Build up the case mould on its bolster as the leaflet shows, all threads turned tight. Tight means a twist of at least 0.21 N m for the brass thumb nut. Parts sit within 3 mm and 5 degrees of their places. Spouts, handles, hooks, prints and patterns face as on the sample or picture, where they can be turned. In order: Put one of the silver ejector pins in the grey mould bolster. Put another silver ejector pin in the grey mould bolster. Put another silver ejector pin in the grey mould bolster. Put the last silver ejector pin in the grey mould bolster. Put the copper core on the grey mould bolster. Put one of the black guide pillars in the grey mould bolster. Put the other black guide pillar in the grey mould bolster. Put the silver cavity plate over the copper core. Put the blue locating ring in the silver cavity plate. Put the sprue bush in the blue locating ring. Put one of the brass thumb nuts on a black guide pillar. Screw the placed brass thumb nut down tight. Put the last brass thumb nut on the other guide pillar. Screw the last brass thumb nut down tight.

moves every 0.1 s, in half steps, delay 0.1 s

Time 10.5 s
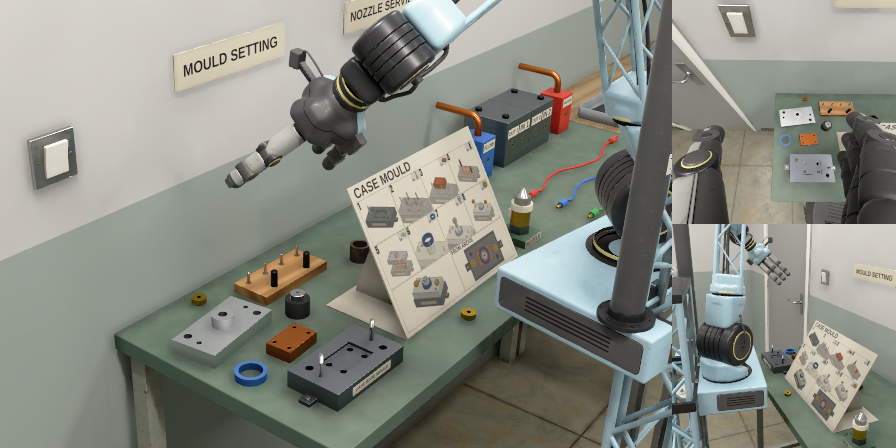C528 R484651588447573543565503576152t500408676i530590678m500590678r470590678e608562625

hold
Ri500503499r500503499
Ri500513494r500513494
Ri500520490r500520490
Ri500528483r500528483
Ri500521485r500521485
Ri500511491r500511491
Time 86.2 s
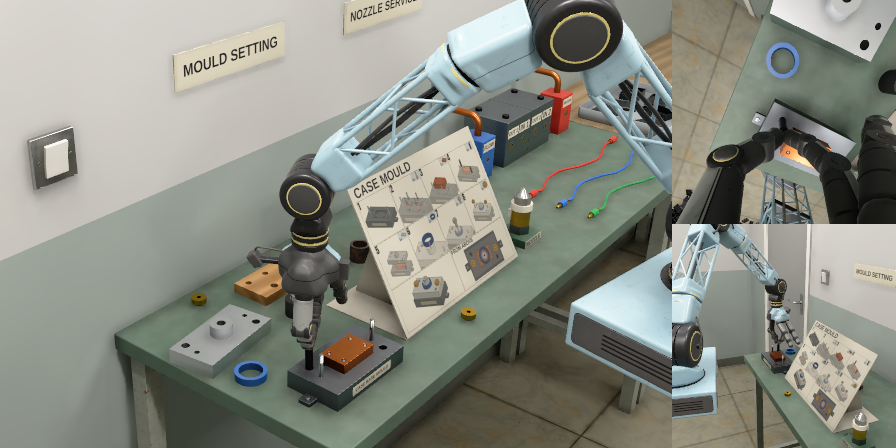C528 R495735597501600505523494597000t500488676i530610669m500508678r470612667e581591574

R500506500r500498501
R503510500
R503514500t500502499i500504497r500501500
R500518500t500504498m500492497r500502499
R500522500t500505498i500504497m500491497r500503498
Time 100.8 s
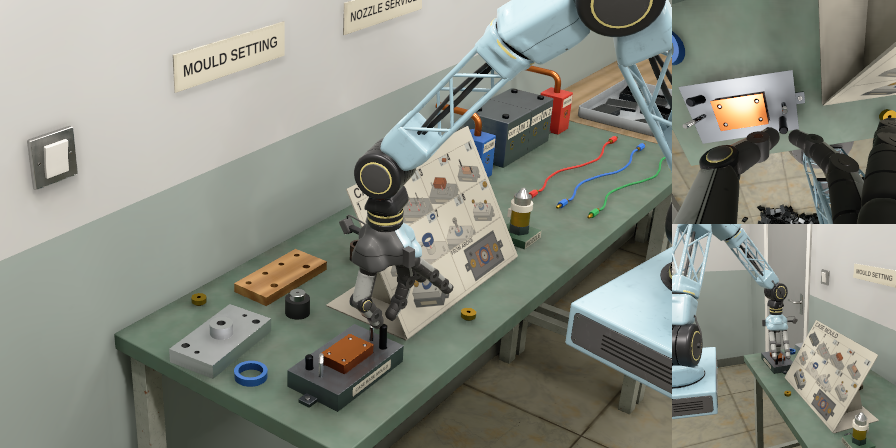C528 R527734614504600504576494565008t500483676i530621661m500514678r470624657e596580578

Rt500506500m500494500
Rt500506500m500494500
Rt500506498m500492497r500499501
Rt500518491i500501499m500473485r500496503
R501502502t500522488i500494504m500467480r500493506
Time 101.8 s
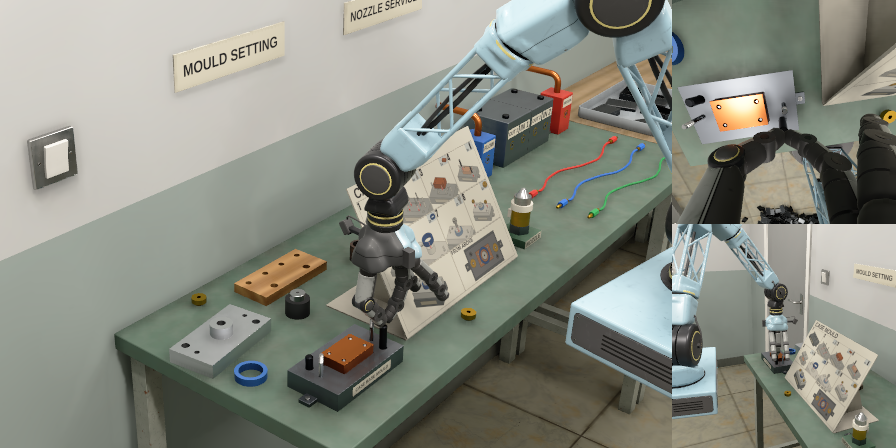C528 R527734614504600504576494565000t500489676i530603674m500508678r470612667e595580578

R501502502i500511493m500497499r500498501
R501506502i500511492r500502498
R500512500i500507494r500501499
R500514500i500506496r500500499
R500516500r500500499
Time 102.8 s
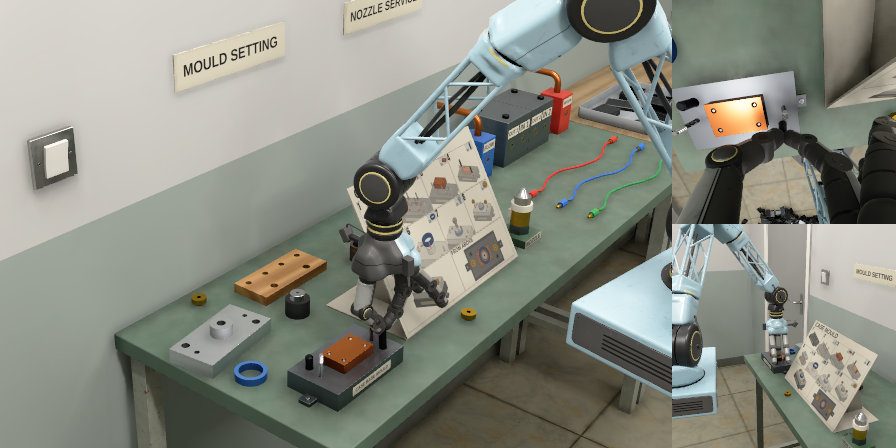C528 R527739614504600504576494565000t500489675i530616664m500508677r470615665e591582578

R504538499t500506499r500502498
R504536499t500505499
R502534499t500506499m500492498
hold
R503532500
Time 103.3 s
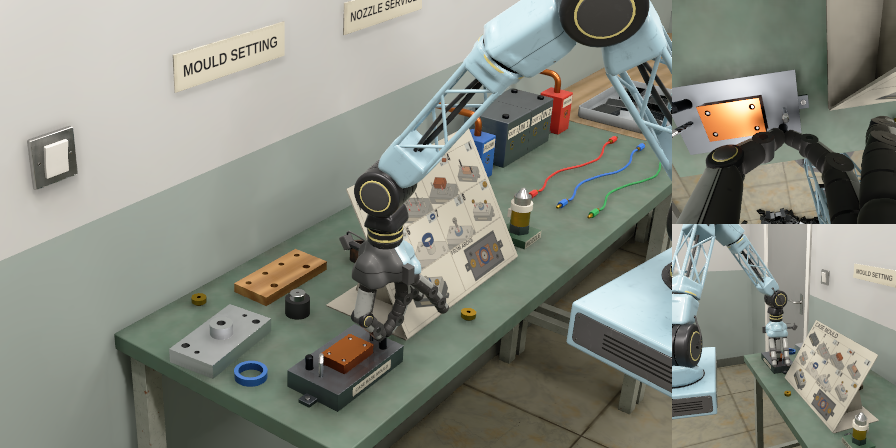C528 R527742614504600504576495565000t500490675i530615665m500509676r470617663e590584578

R503532500
hold
R503526500
R502500499
R500476500
R501470502
R501474502t500507497i500506495m500490496
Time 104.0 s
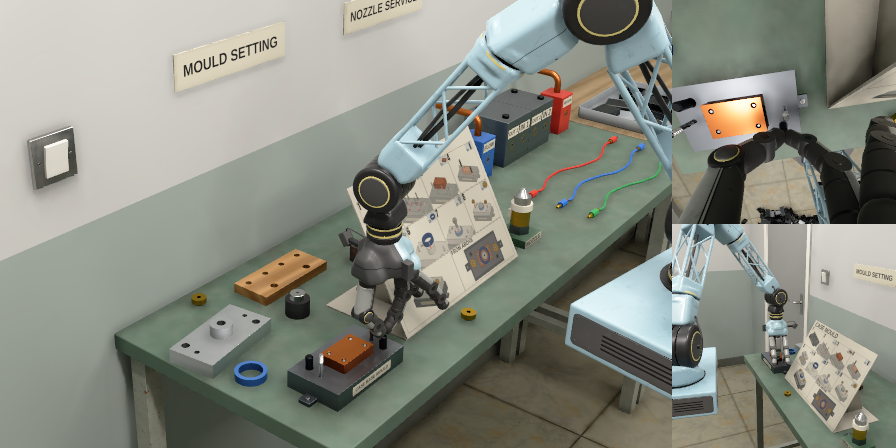C528 R527738614504600504576494565000t500489676i530615665m500508678r470617663e593582578

Rm500489496
Rt500508497i500505496m500488495r500499501
Rt500509496m500487494
Rt500510496m500486494r500498502
Ri500502498m500485493
Rt500506497i500495504m500491496r500492505
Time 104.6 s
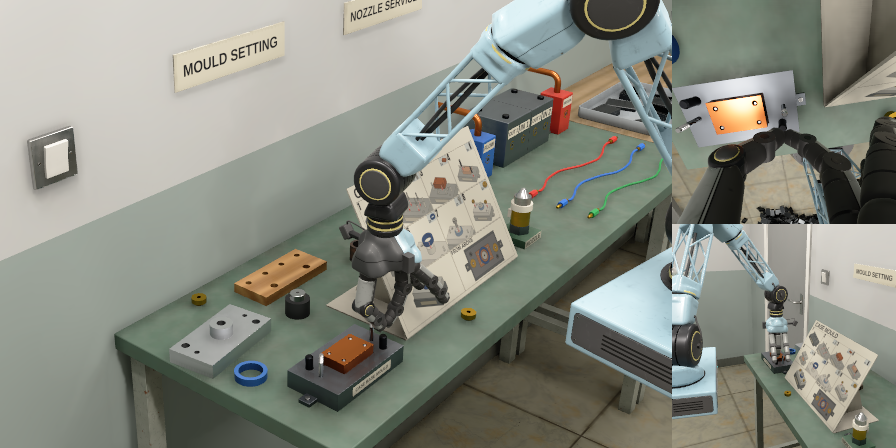C528 R527737614504600504576494565000t500490676i530617664m500508678r470616664e594581578

Rt500502499i500496503m500496499r500492505
R500502500i500499500m500497499
Ri500502498
Ri500504497r500501500
Rt500502498i500506495
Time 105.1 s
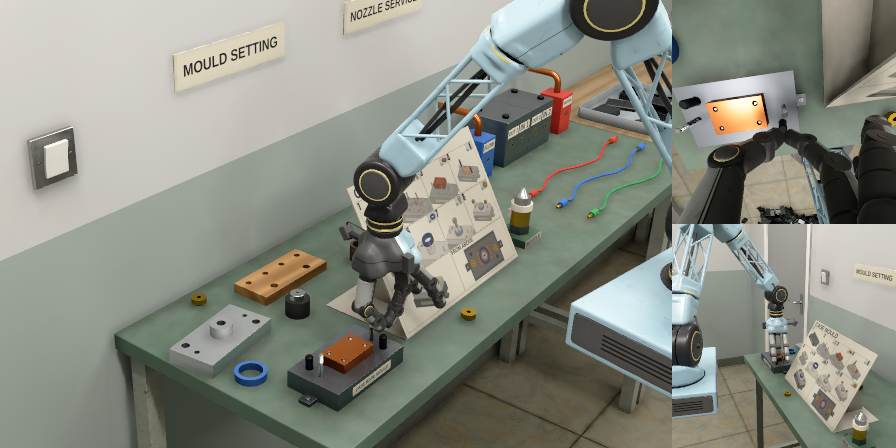C528 R527737614504600504576494565000t500489676i530611668m500509678r470610669e593581578

Rt500500499m500499499
Rt500484505i500502498m500513504r500495502
Rt500457510i500493504m500542508r500489506
Rt500438506i500485508m500571503r500485508
Rt500437497i500489505m500556499r500486507
Rt500458493i500496501m500533495
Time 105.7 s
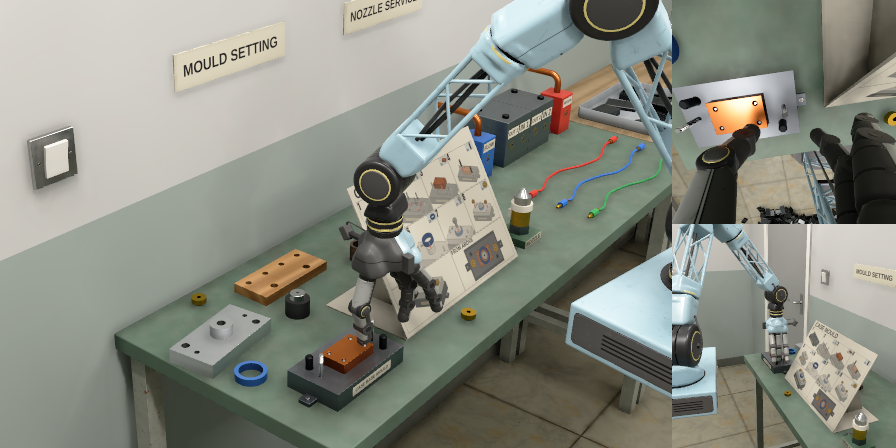C528 R527737614504600504576494565112t500434685i530593679m500570685r470595676e593581578

Rt500473491i500500499m500521493
Rt500485494i500500499
Rt500491496i500503497
R500494500500498503500t500499498i500501496m500500498r500497500
R500480500500490506500t500505499i500497496m500494499r500493500
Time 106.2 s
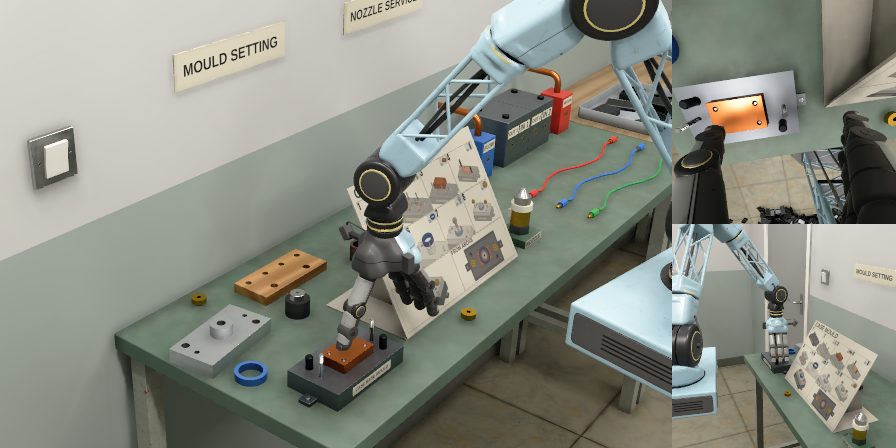C528 R527737614504600504576495565152t500408676i530587680m500589678r470590678e594581578

R498466501502478511500t500509500i500493498m500491500r500491500
R490460504503460519500t500510500i500492499m500491500r500490500
R473462505505446524500t500510500i500490500m500490500r500490500
R454472511508440525500t500509500i500490500m500490500r500490500
R432482514511440525500t500507500i500490500m500490500r500490500
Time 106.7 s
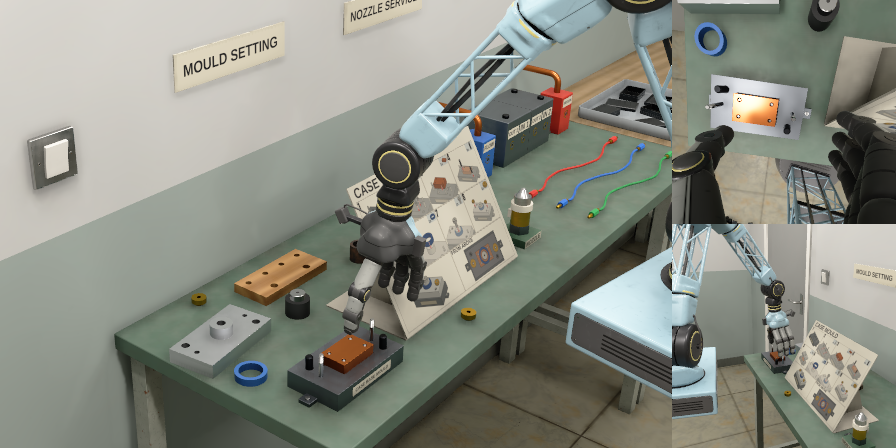C528 R521727615485599505545502589128t500423677i530574678m500573678r470574679e605573587

R411496517514438519500t500506500i500490500m500495500r500490500
R397508519515438514500t500506499i500496500m500495500r500496500
R394516518517436507500t500507499i500496500m500495500r500496500
R394518518517436501500t500503500i500496500r500497500
R397516518514436495500t500497500i500500499m500499500r500501500
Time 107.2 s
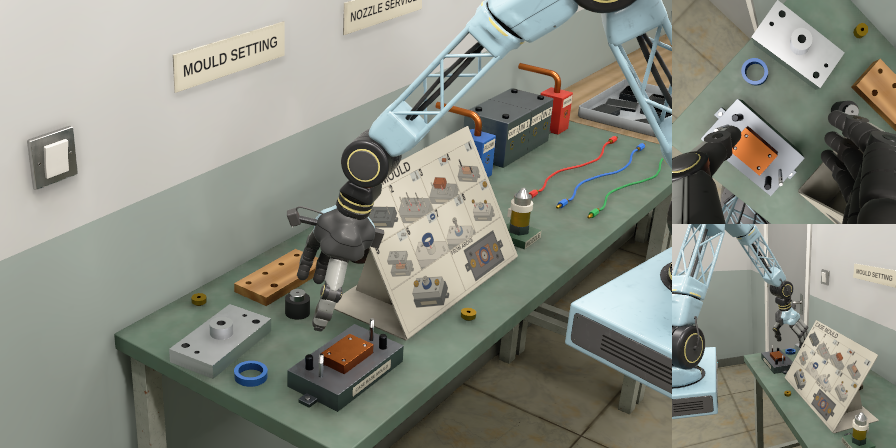C528 R494729620472596505486491599110t500431676i530564678m500565678r470565678e592579597

R395518520515436490500t500499500i500499500m500499500r500499500
R395518520512436484500t500504500
R398520517508440479500t500518500i500491500m500491500r500492500
R404520518504448478500t500502500i500500501m500499500r500501500
R412522515503452479500t500499500i500502500m500502500r500501500
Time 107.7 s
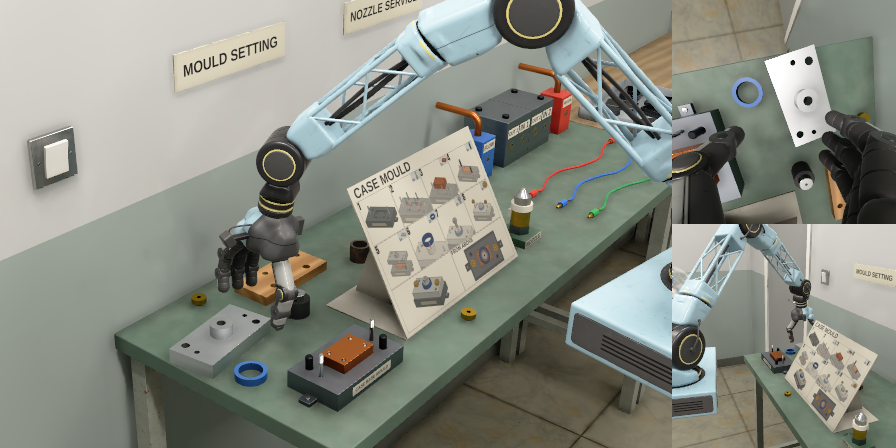C528 R467734624487599501433490574098t500439676i530560678m500560678r470561678e569599607

R431522512500456482500
R454522508498462483500t500498499
R473522505499476490500
R486522502500490497500
R496514501500498500500
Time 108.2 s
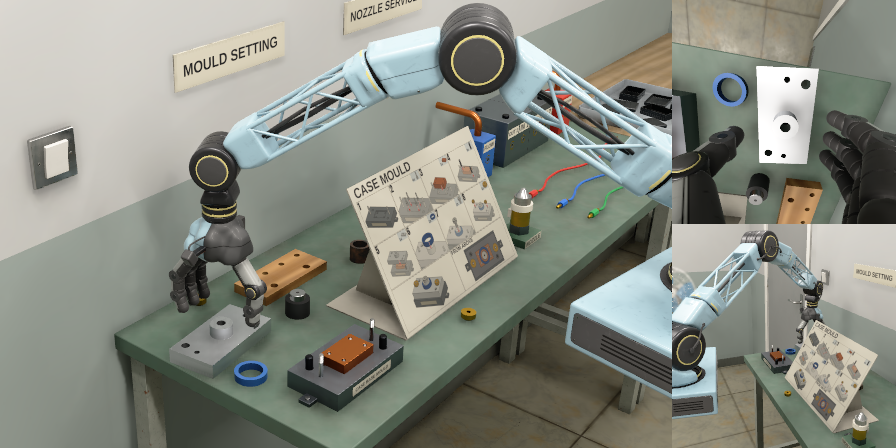C528 R455740626501600499415501552107t500434676i530564678m500564678r470563678e556616613

hold
hold
hold
R500512500
R500526500501500502500
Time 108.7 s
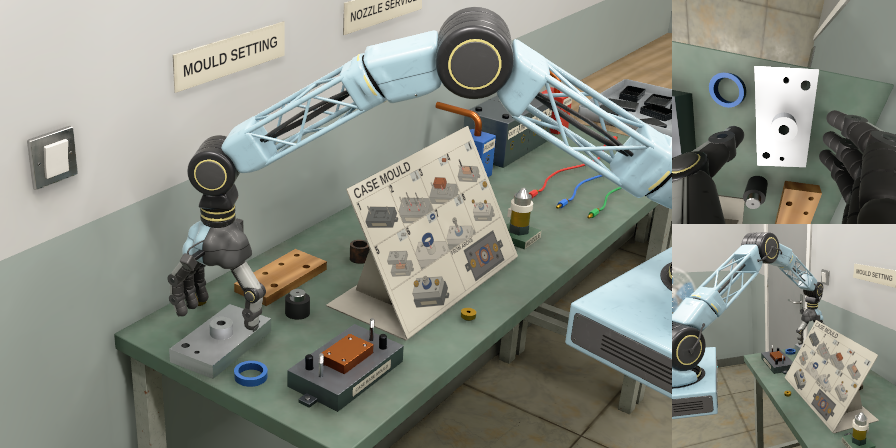C528 R455742626500600499415500552107t500434676i530564678m500564678r470563678e556617614

R500534500
R502532499
R500530500
R500528500
R500526500
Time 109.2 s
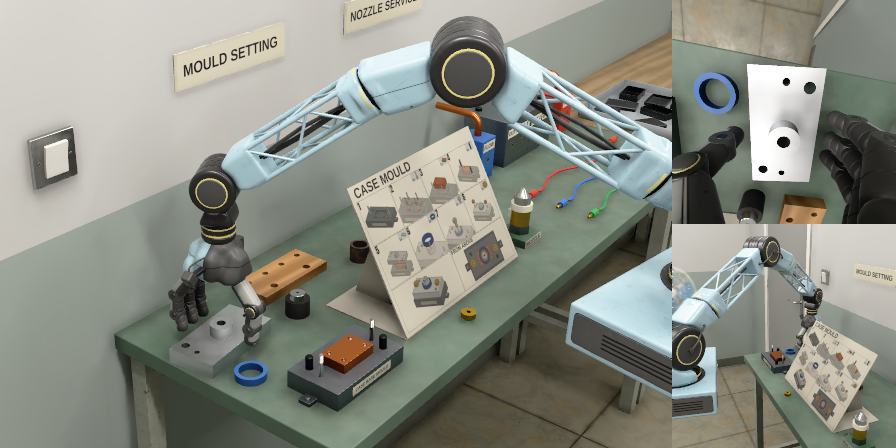C528 R455750626500600500415500552107t500434676i530564678m500564678r470563678e553621613

R500522500
R500512500
hold
hold
R501500502
hold
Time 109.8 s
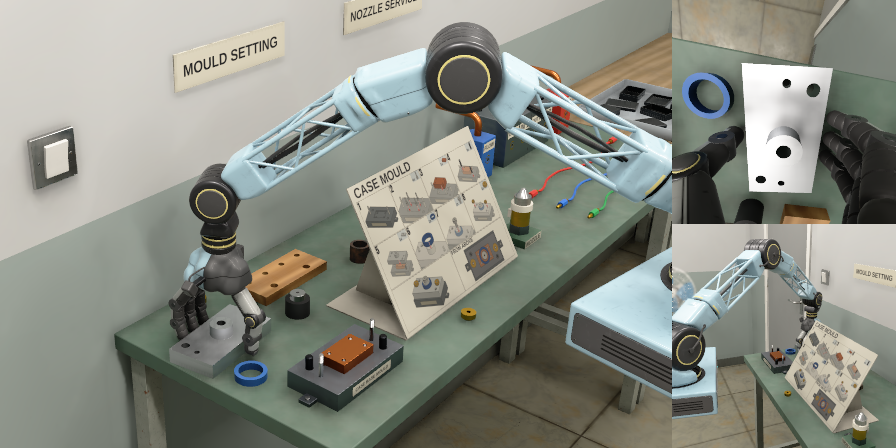C528 R455754626500600500415500552107t500434676i530564678m500564678r470563678e552622614

hold
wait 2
Rt500505500i500497500m500496500r500498500
Rt500506500i500495500m500495500r500496500
Ri500495500m500495500
Ri500495500m500495500r500496500
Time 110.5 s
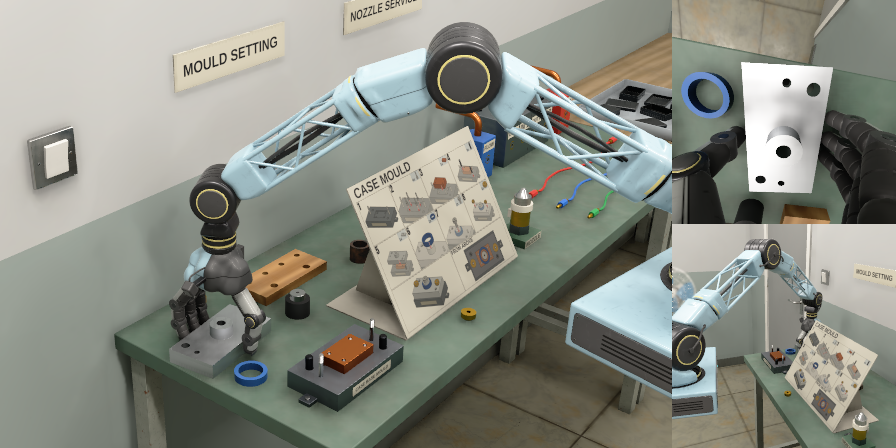C528 R455754626500600500415500552098t500438676i530560678m500560678r470561678e552622614

Ri500495500m500495500r500496500
Rt500502500i500495500m500495500r500496500
Rt500503500i500495500m500495500r500496500
R503500500t500504500i500499500m500500501r500496500
Rt500499500i500501500m500501500r500496500
Rt500506501i500496500m500496500r500497500
Rt500521499i500487499m500486499r500489499
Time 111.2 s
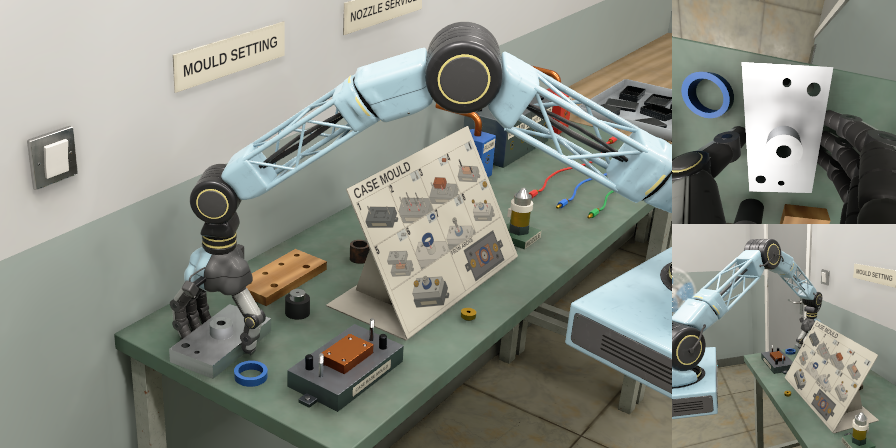C528 R455754626500600500415500552093t500440676i530556678m500556678r470556678e552622614

Rt500535495i500480498m500479498r500482498
Rt500538493i500478498m500478498r500479498
Rt500539493i500476498m500476498r500477498
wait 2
R502474499502502499500
R507448496502504499500
R532420488501506502500
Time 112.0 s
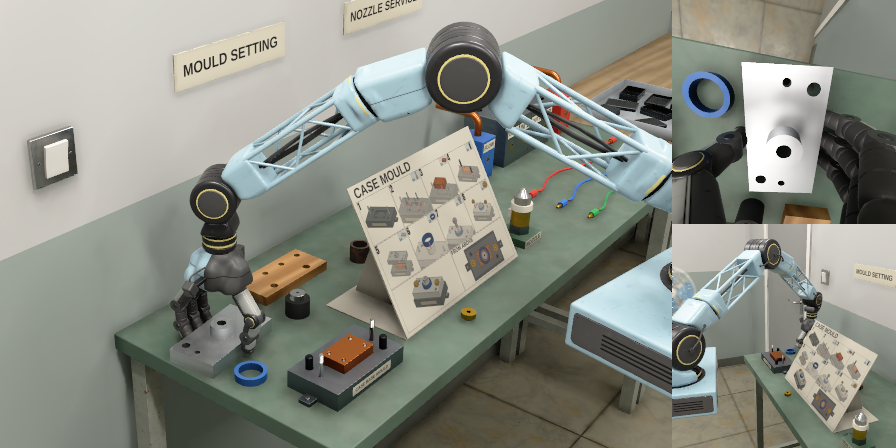C528 R455752626501600500415500553088t500443676i530555678m500555678r470555678e554620613

R565404477498506501500
R593416467500506500500
R609440461500506500500
R616460457499506498500
R618464458500506497500
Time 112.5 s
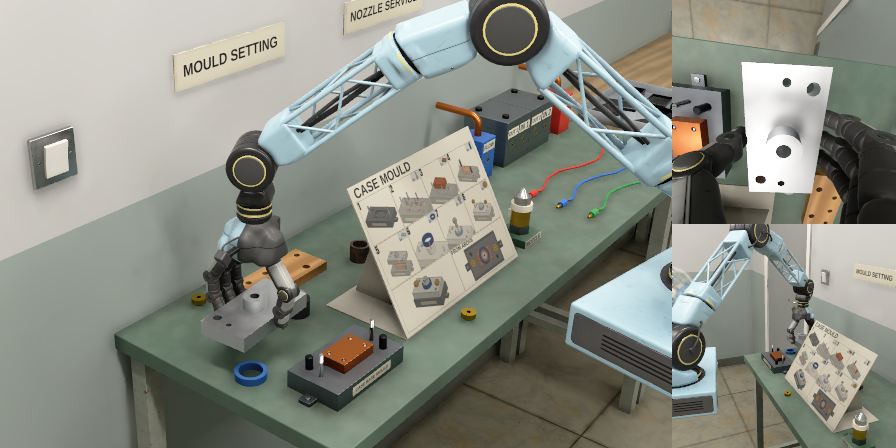C528 R477734618499600500418499558088t500443676i530554678m500555678r470555678e573594607

R618468458500506497500
R613472457499506498500
R599480464499504498500
R580490473500504497500
R551504482e521486484
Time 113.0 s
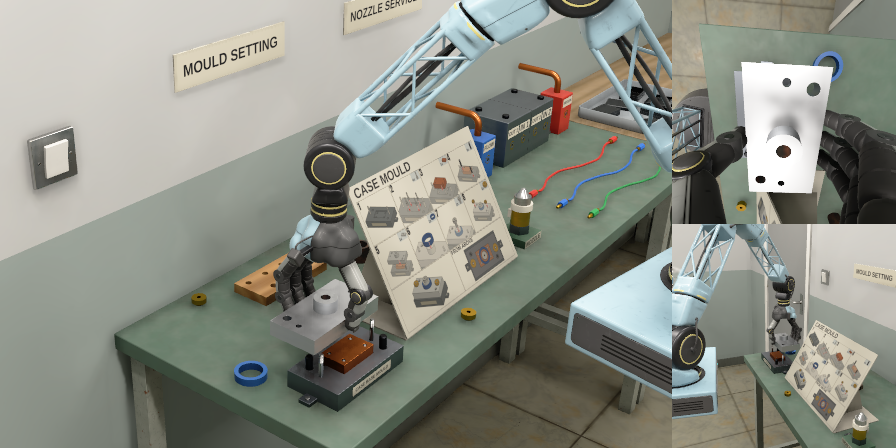C528 R506729608499600501421499562088t500443676i530554678m500554678r470555678e592579602

R526512490e504498489
R509506498
R503498500
hold
hold
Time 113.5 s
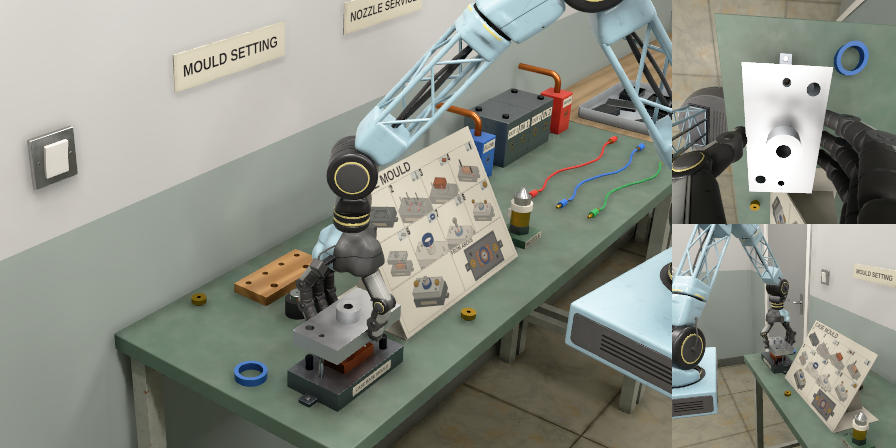C528 R511731606500600501422500562088t500443676i530554678m500554678r470555678e592579600

hold
hold
R500492500
R502490499
R502492499
hold
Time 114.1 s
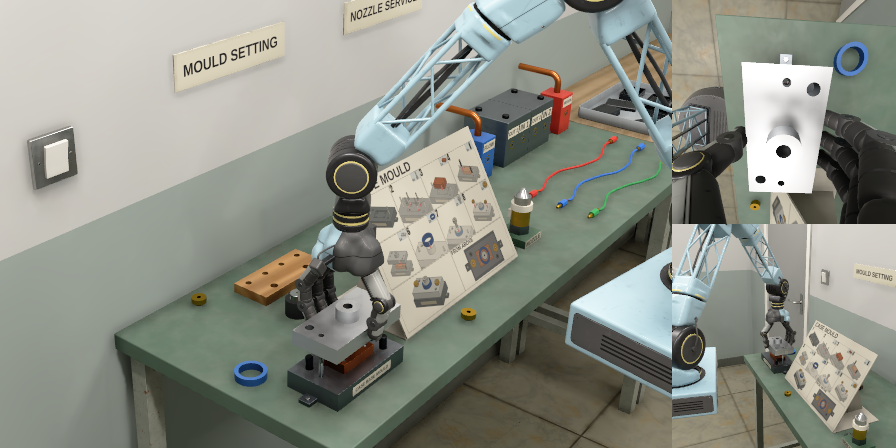C528 R511731606500600501422500562088t500443676i530554678m500554678r470555678e592579600

hold
hold
R501494502498502501500
R503498500497502503500
R503502500
R501504502500500503500
